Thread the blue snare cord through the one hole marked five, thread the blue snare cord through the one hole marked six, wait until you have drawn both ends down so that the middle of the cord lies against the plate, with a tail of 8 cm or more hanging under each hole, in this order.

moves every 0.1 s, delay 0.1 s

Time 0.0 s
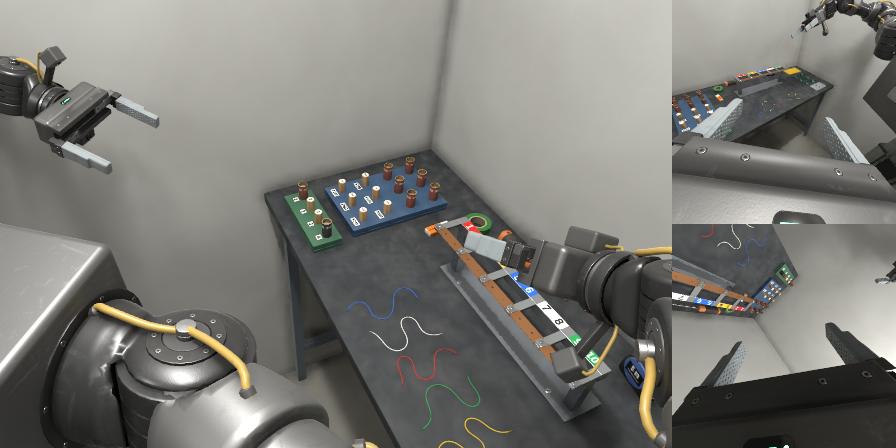C542 R551607357467549581410459488110e541578243 L422610419590527466462509408110e321633421

hold
L500499500
R500500500e500498500 L500497500e500497500
Re500495500 L500494500e500494500
Re500492500 L500491499e500491500
Re500490500 L500488499e500488500
R500501500e500488500 L500485500e500485500
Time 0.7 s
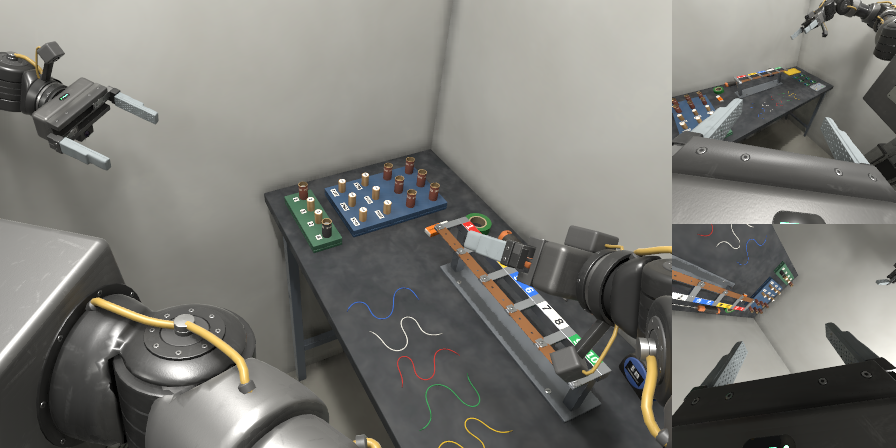C542 R551607357467549581410459488110e541576243 L422608419590527466462509408110e321630421

Re501486500 L499482500e500482499
Re501485500 L499481500e500481499
Re501483500 L500479500e500479500
Re501483501 L500479500e500479500
Re502483501 L500477500e500478500
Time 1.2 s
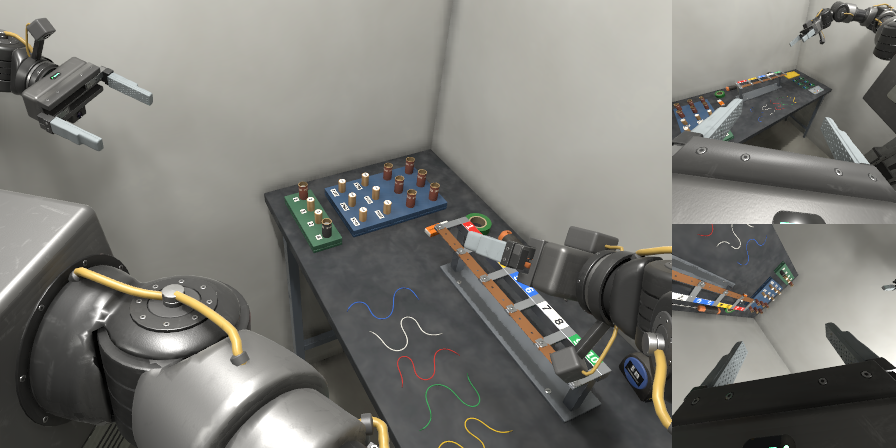C542 R551607357467549581410459488110e541568243 L422598419590527466462509408110e321620421

Re502482501 L500477500e500477500
Re502482502 L500478500e500477500
Re502482502 L500478500e499478500
Re503483502 L500479500e500480500
Re503484503 L500481500e500481499
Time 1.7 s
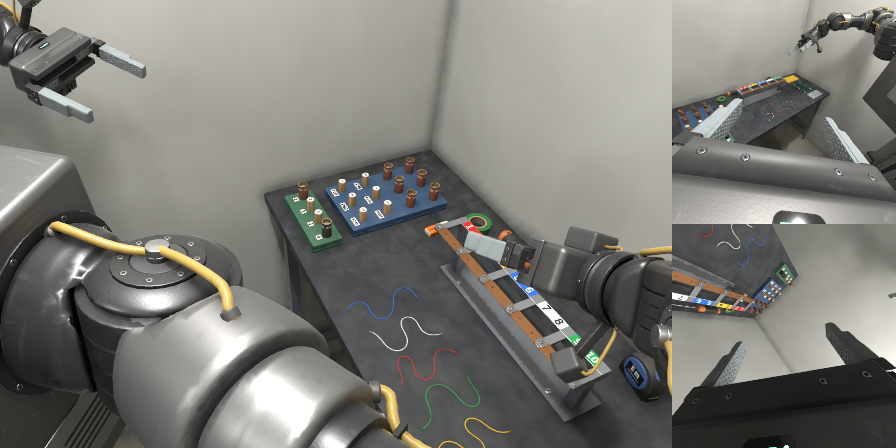C542 R551607357467549581410459488110e542559244 L422586419590527466462509408110e321608421

Re502486502 L500483500e500483499
R500499499e502488502 L499486500e499485499
Re501490501 L499488500e500489500
Re501493501 L500491500e500491500
L500494500
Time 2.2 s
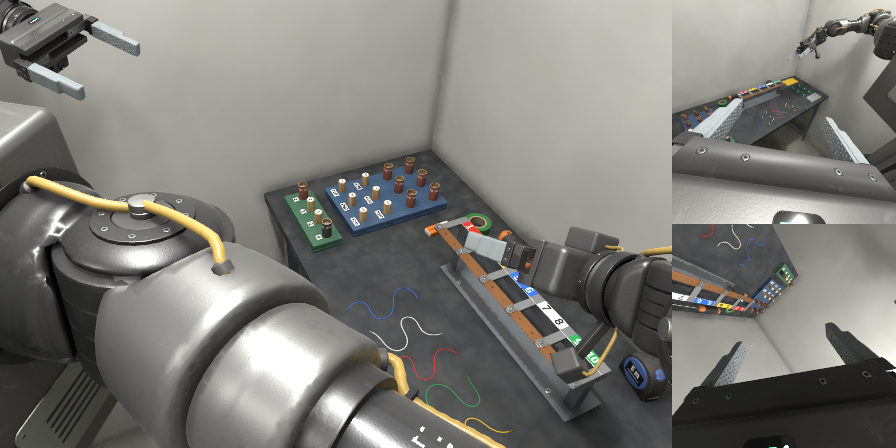C542 R551607357467549581410459488110e544553245 L422579419590527466462509408110e321602421

L500497500
hold
hold
hold
R500500501499501500500
R501502505498502501500
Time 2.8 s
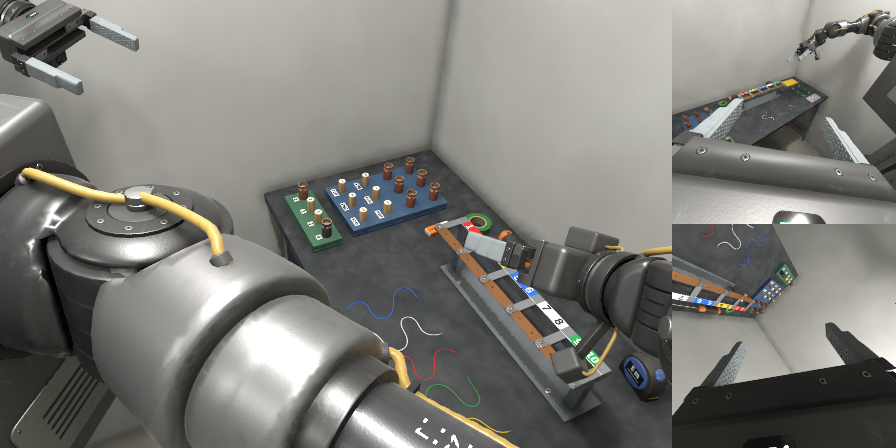C542 R551607357468549581409459489110e544553246 L422578419590527466462509408110e321601421

R503505510496504503500e508495510
R505509515493507504500
R506512520491511506500
R506515525489514507500e516498525
R506517529489516508500e518498530
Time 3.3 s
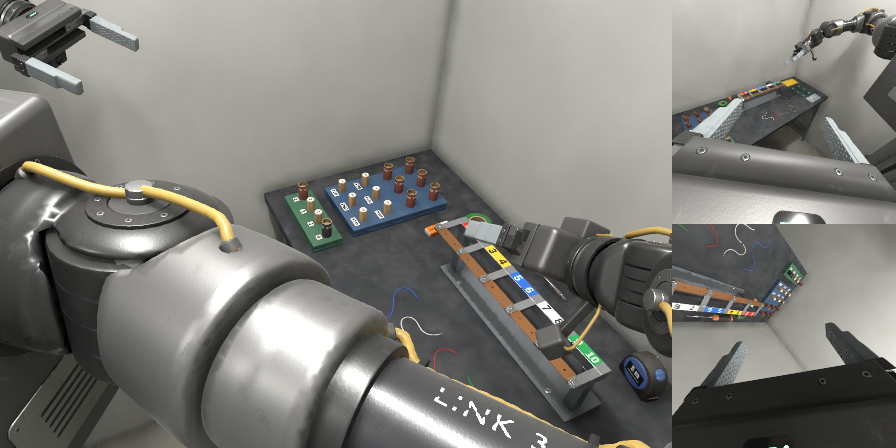C542 R554612366475557578413451508110e550552254 L422578419590527466462509408110e321601421

R505521532488519509500e519502535
R504523536489522510500e520505538
R502525538490525511500e520509541
R499526540492527512500e518513545
R495529540494530514500
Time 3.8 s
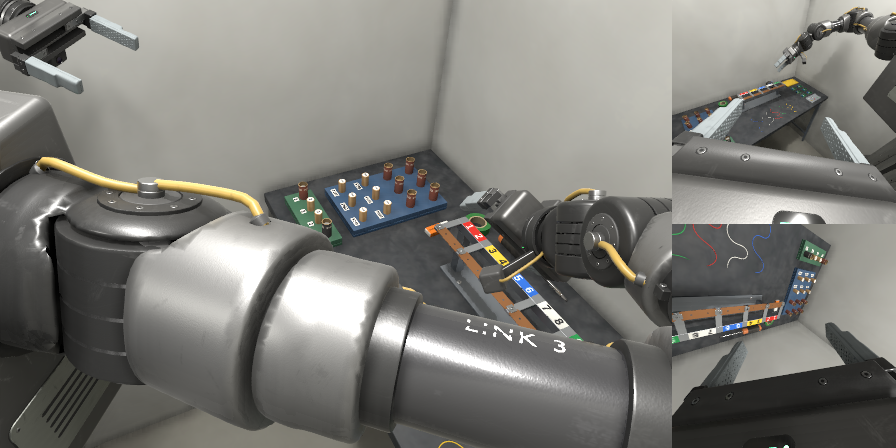C542 R555624384492568573435441548110e559555274 L422578419590527466462509408110e321600420

R491531539496532515500
R487530537499534516500e509530547
R483531534501535517500e505537545
R480531529504536518500e501543541
R478531524506538519500e496548539
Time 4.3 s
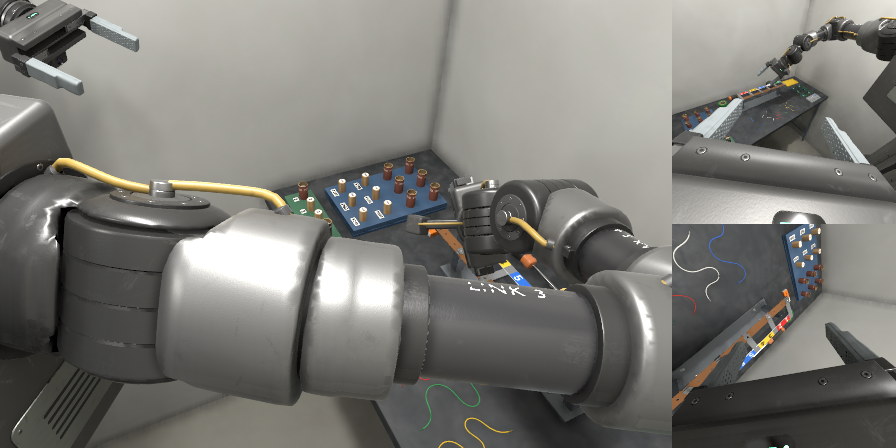C542 R549640402514570570490430571110e564571297 L422578420590527466462509408110e321601421

R476530519508538519500e492550536
R477526514509537519500e489548530
R477525508510536519500e485548525
R478523502511535517500e482547519
R480520497511533516500e480544514
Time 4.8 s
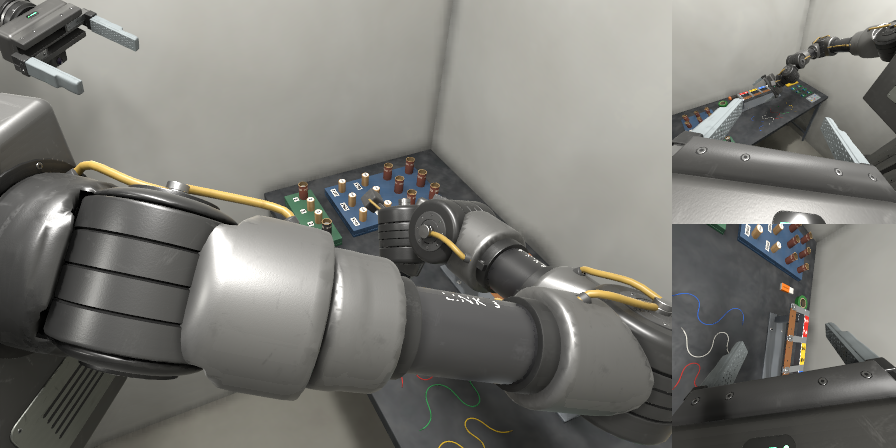C542 R538652408533567566549428549110e560591309 L422578420590527466462509408110e321601421

R482518494510531515500e479541511
R485516492510529513500e479537508
R486514491509525510500e479532505
R489511490507521508500e482527502
R491508491506517507500e485521501
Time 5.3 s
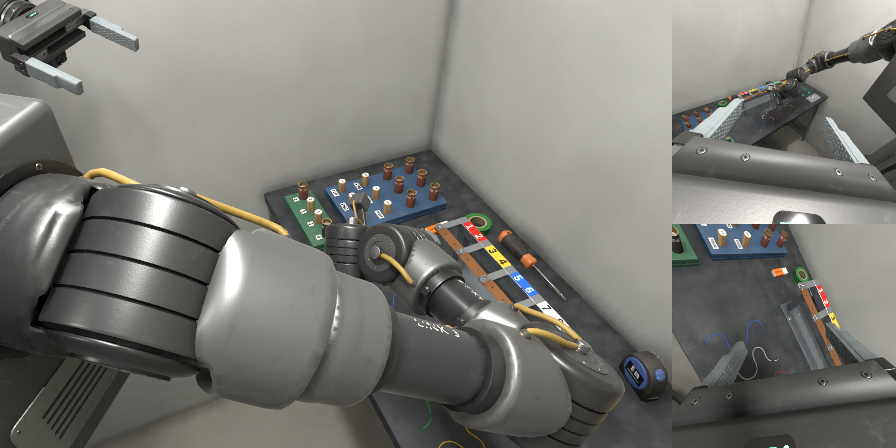C542 R529661404550566556580440500110e548614314 L422578420590527466462509408110e321601421

R494506493505513505500e488515502
R496504495503509503500e492510501
R498502497e496505500
hold
hold
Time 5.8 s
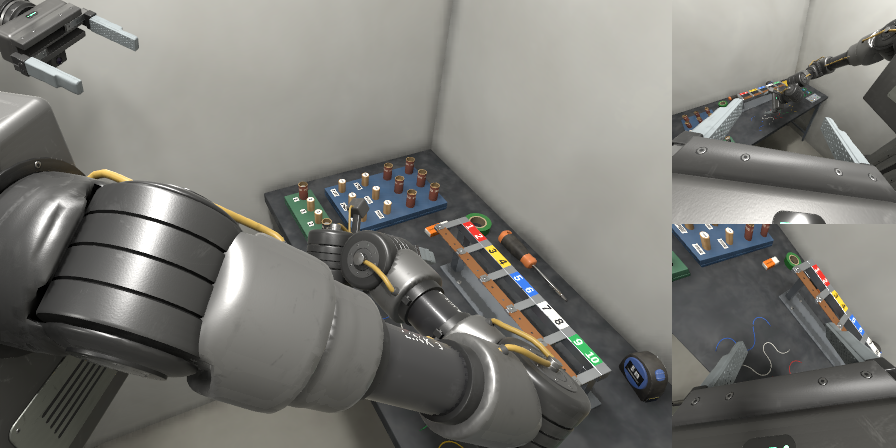C542 R528663402554566552582444486110e544618315 L422578419590527466462509408110e321601421

R500500501500500501460
R499502502501502503460
R497504504502506507460
R494508507503512514460
R493512509504518520460
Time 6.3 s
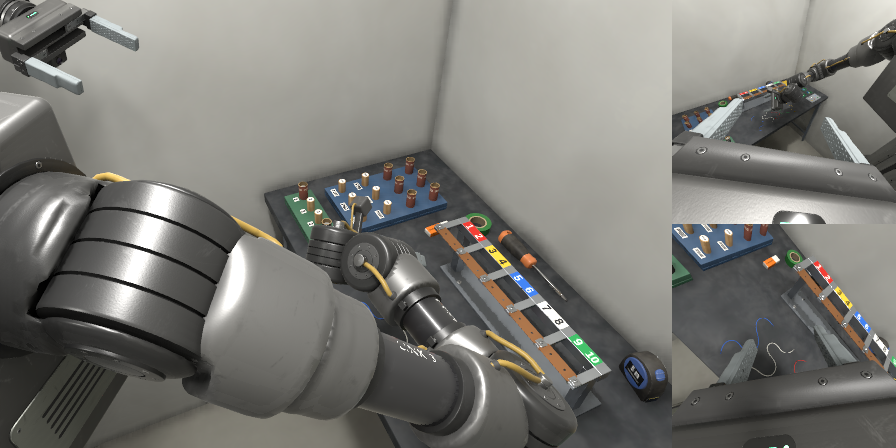C542 R527665404551571549586453478066e536628311 L422578420590527466462509408110e321601421

R492515510505524525470
R491517512505529527500
R489520512503532527500
R489519512502534526500
R489518512501535525500
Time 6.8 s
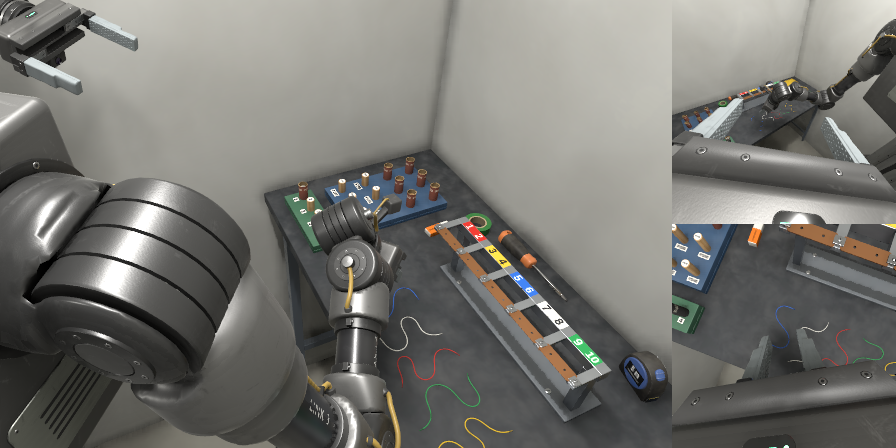C542 R522674409534588532575495434036e498650318 L422578420590527466462509408110e321601421

R489518510499536523500
R488519509497537522500
R487520507496537520500
R486521505494537518500
R487520503492536516500
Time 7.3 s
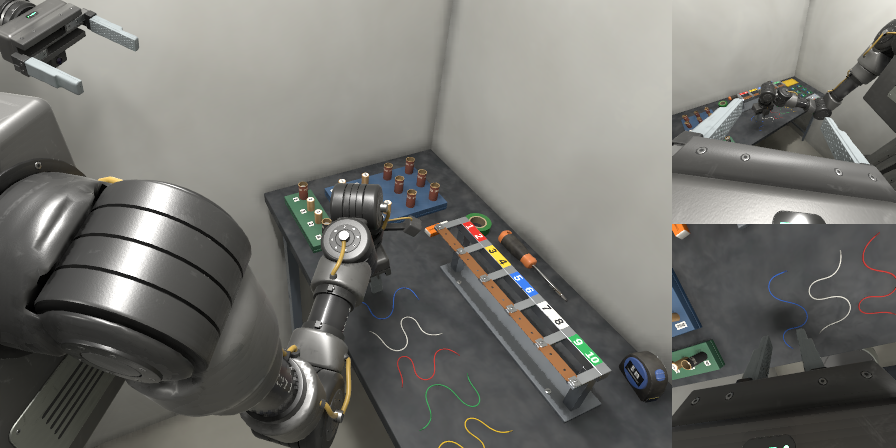C542 R516685413512598512518510402036e486649334 L422578419590527466462509408110e321601421

R489520502492531513500
R492519501493524509500
R496516500496514505500
R498512500499506502500
R500509500500502500500
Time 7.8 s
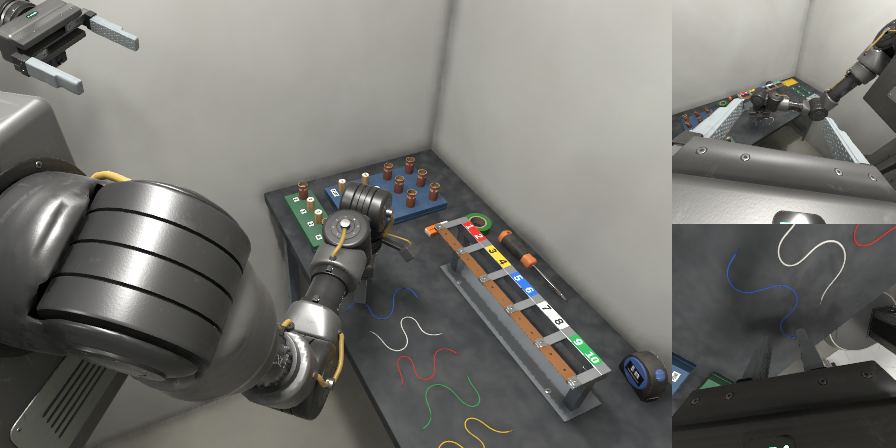C542 R512693414500600500482500402036e485646341 L422578420590527466462509408110e321601421

R500506500
hold
hold
hold
R501507500500500500484
R502514501
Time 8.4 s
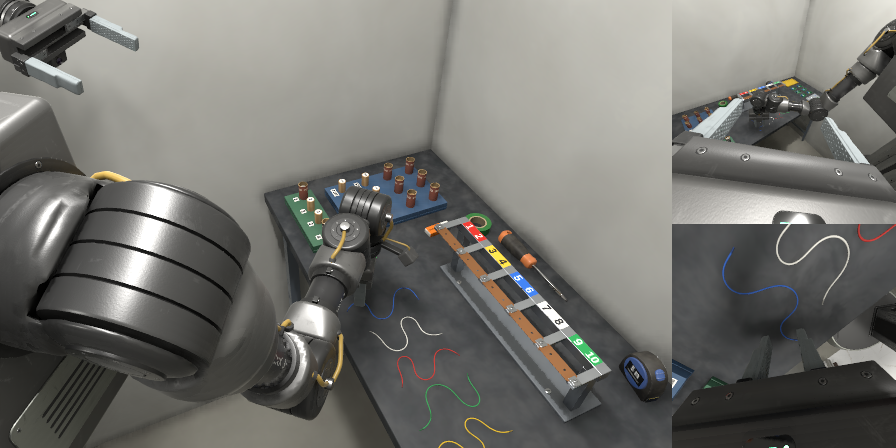C542 R512695414500600500481500402036e485646341 L422578420590527466462509408110e321601421

R502517502
R501515502
R500512501
R500508501
R500504500
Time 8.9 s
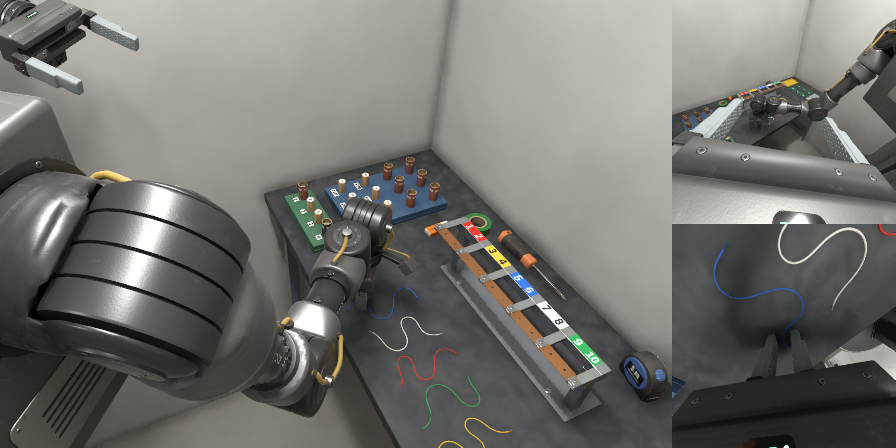C542 R513702415500600500481500402019e484646342 L422578419590527466462509408110e321601421

R500505500
hold
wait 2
R500503500
R500502500500500500480
hold
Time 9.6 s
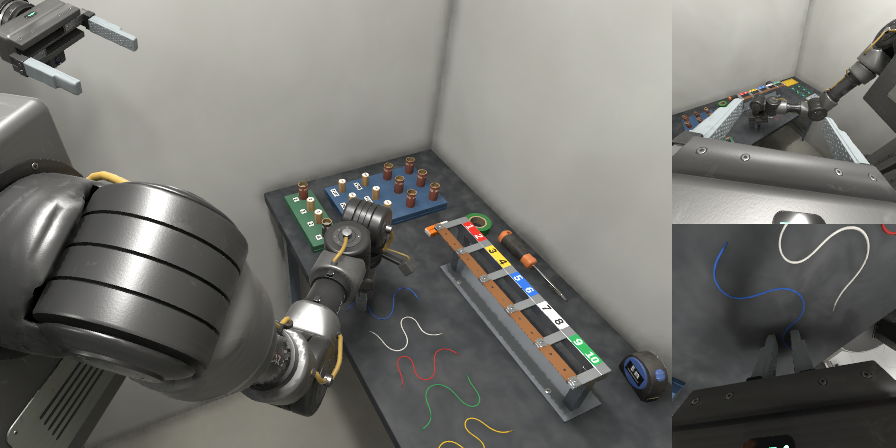C542 R513702415500600500481500402020e484646343 L422578419590527466462509408110e321601421

hold
hold
hold
hold
R500501499
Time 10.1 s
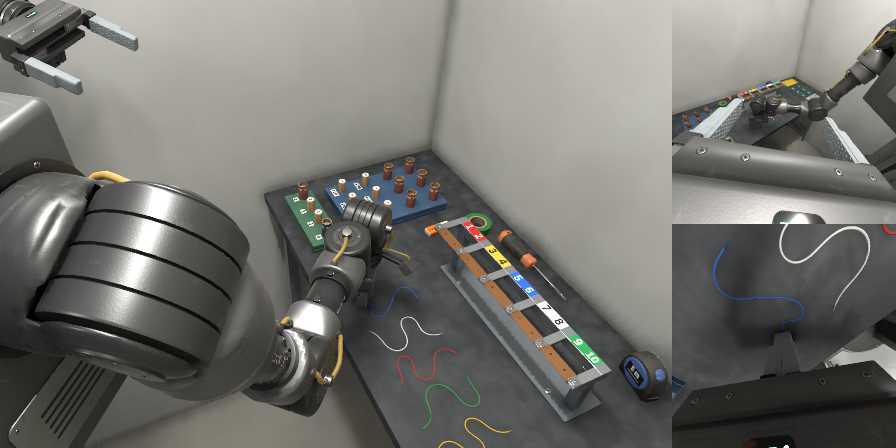C542 R513702415500600500481500402000e484646343 L422578419590527466462509408110e321601421

R500497499
R500491499
R502479499501499498500
R504468497503497495500
R508459494507495489500
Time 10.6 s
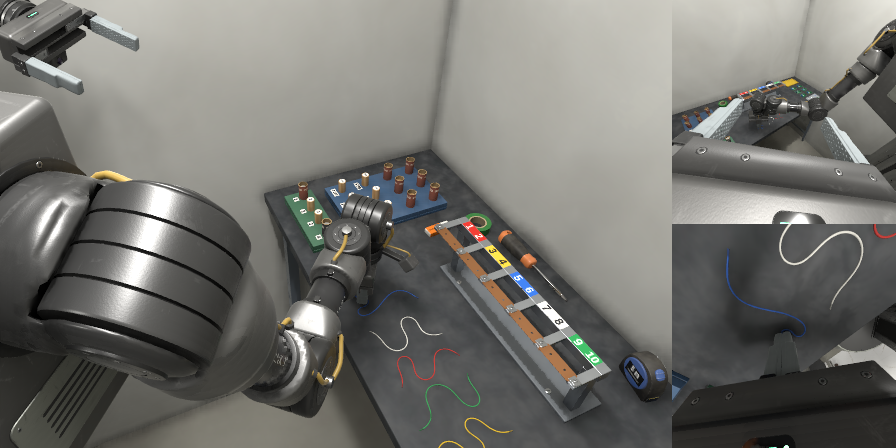C542 R514697415502600501482502402000e486647340 L422578420590527466462509408110e321601421

R510455491509492484500
R514455487510491481500
R518457485511490480500e536501462
R522461483510490479500e544495461
R524463481510491478500e554487460
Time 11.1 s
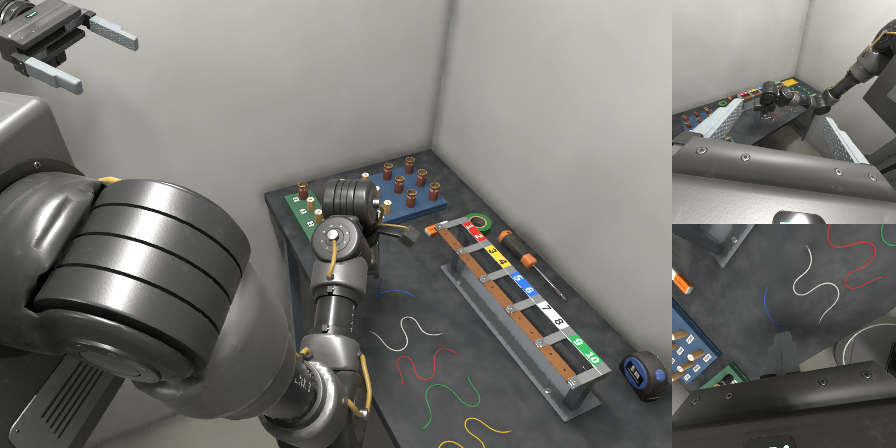C542 R520675409530593520499521402000e501648322 L422578419590527466462509408110e321601421

R526467480509491478500
R528472479508491478500
R529475479508492477500
R529479479507493478500
R532483478506494480500
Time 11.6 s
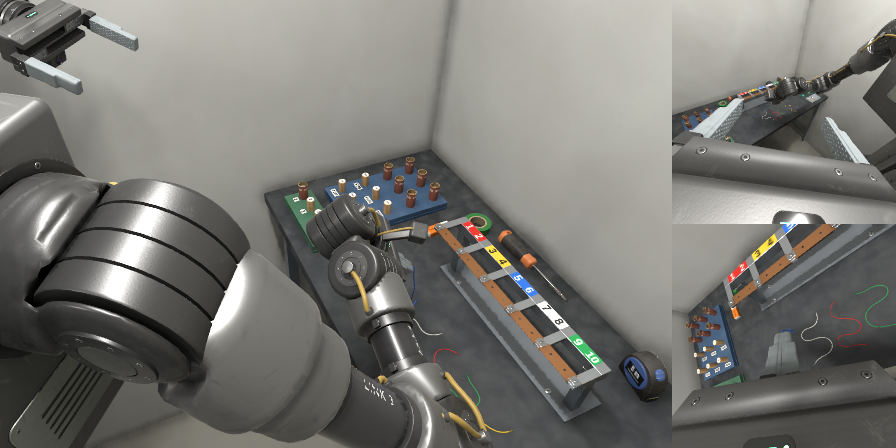C542 R533659398559571539524530408000e540624308 L422578419590527466462509408110e321601421

R533487479504495484500
R533491481502497490500
R530495484
R528497487
R524499490
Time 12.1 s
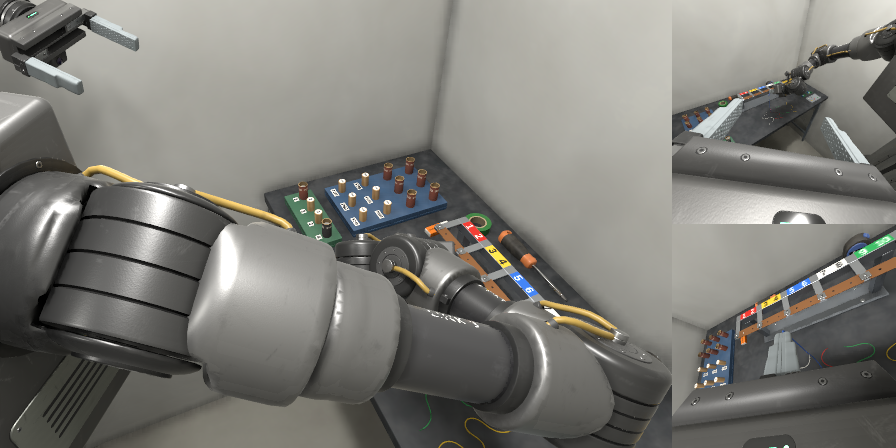C542 R549654389569556546536529411000e557598307 L422578420590527466462509408110e321601421

R520500494
R515501496
R510501497
R507501498
hold
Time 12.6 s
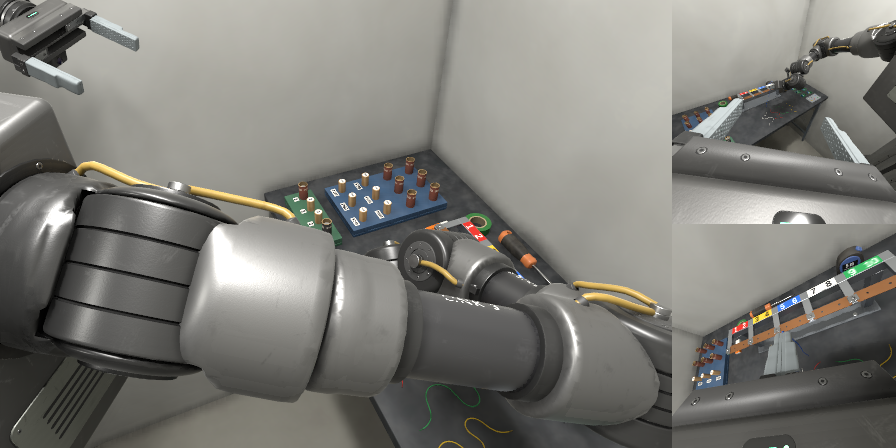C542 R557654386569556546535529411000e560590308 L422578420590527466462509408110e321601421

Re503493504
hold
hold
hold
hold
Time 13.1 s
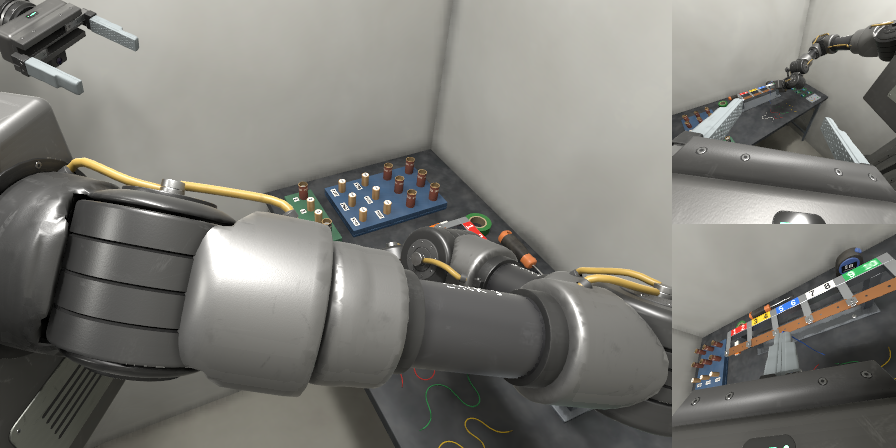C542 R558654386569556546535529411000e560588309 L422578419590527466462509408110e321601421

hold
hold
hold
hold
hold
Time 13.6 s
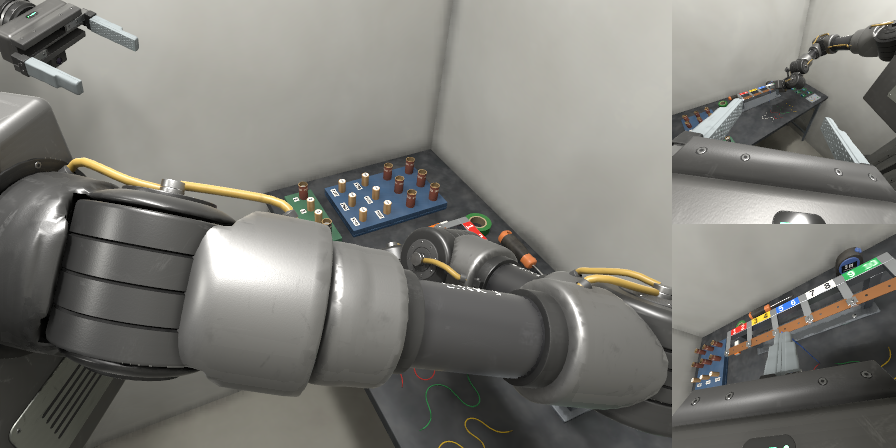C542 R558654386569556546535529411000e560588309 L422578419590527466462509408110e321601421

hold
hold
hold
hold
hold
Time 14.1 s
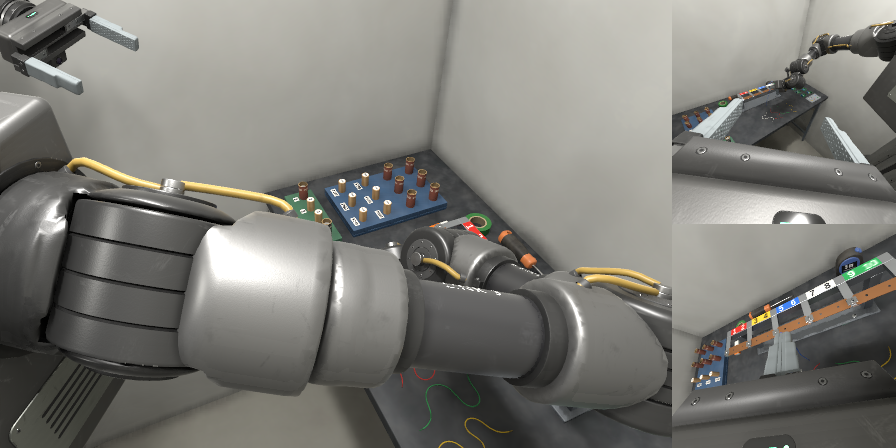C542 R558654386569556546535529411000e560588309 L422578419590527466462509408110e321601421

R500500500
hold
hold
hold
hold
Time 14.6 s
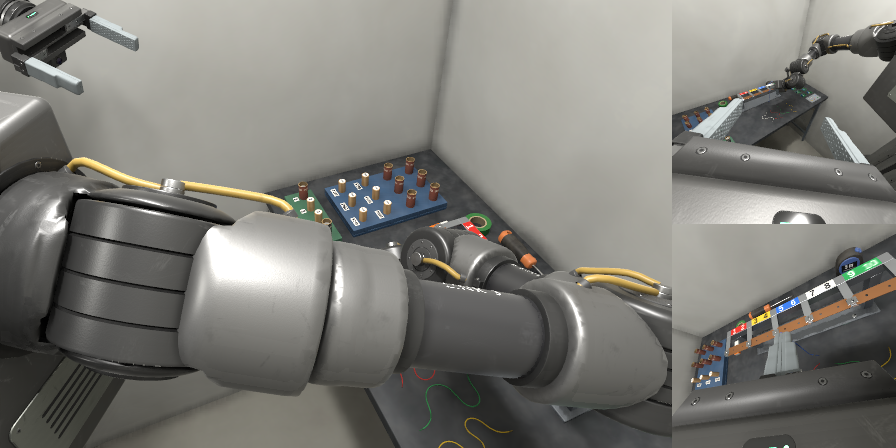C542 R558654386569556546535529411000e560588309 L422578419590527466462509408110e321601421

hold
hold
hold
hold
hold
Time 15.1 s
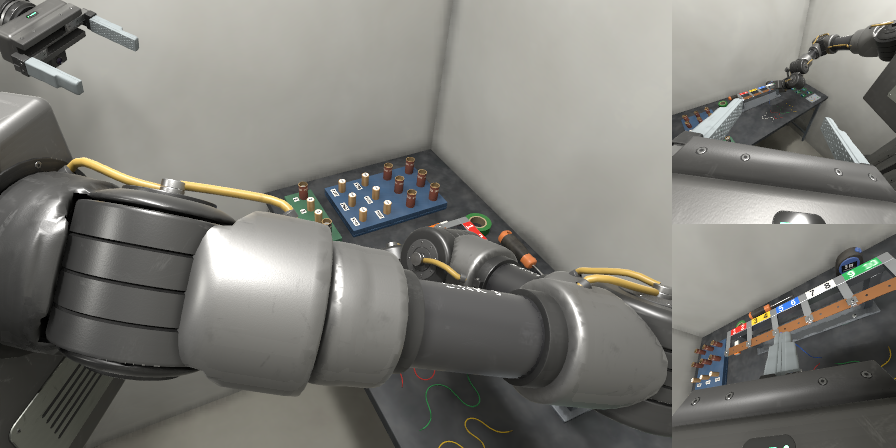C542 R558654386569556546535529411000e560588309 L422578419590527466462509408110e321601421

hold
hold
hold
hold
hold
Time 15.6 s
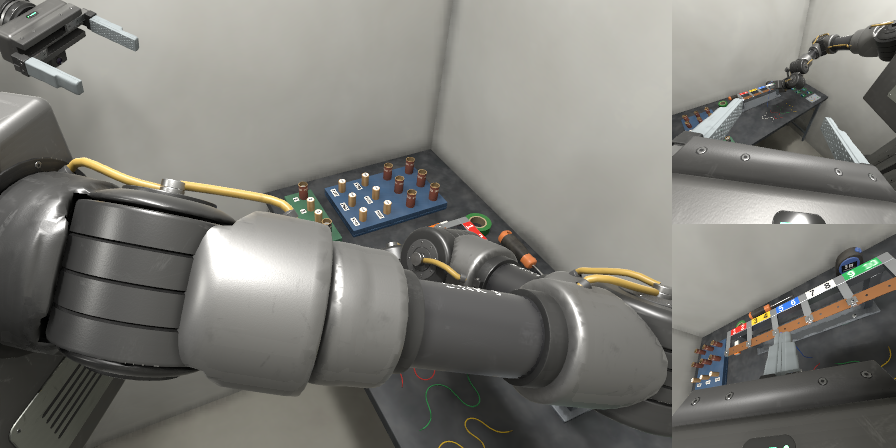C542 R558654386569556546535529411000e560588309 L422578419590527466462509408110e321601421

hold
hold
hold
hold
hold
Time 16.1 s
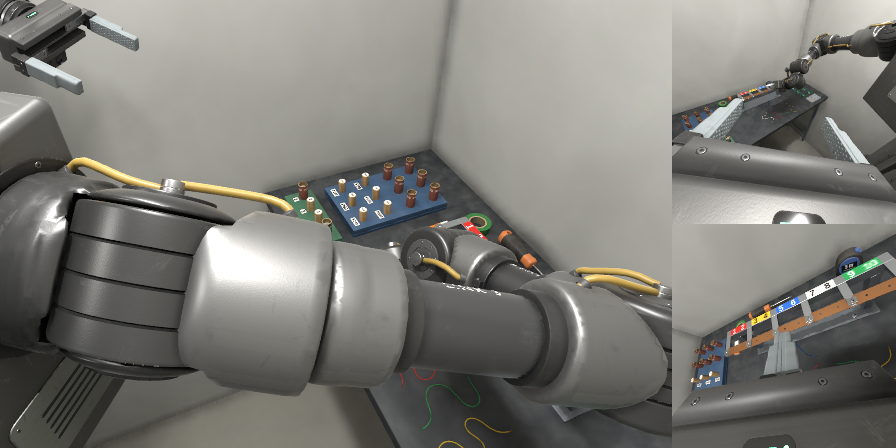C542 R558654386569556546535529411000e560588309 L422578419590527466462509408110e321601421

hold
hold
hold
hold
hold
